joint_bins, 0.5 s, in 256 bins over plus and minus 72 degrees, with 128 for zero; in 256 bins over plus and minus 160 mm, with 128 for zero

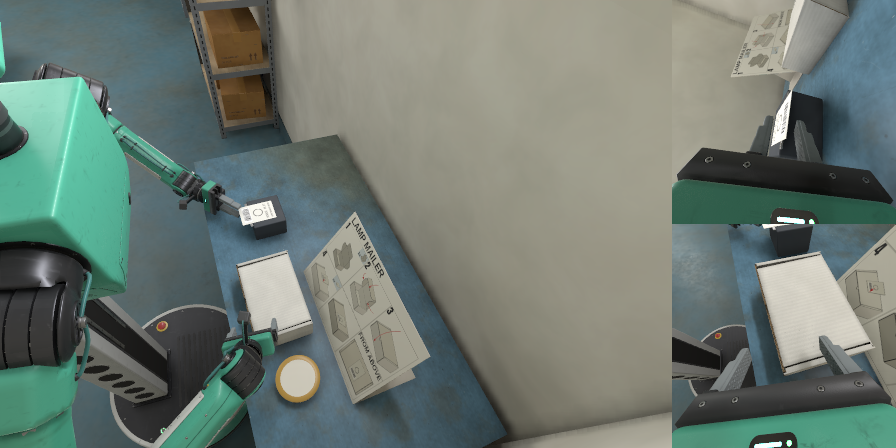R joints -17 42 -18 128 -116 62 -60, 336 -158 128, 14 69 -71, 99 -6 13, 95. L joints -34 52 -23 104 13 34 108, 339 277 81, 74 -66 -9, -13 -2 -99, 30. Torso joints 822. Base. Camera 384 -505 1039, 22 55 -81, 96 -28 8

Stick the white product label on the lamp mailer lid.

128 128 128 128 128 128 128 221 130 127 127 128 128 125 128 1 128 128 128 128
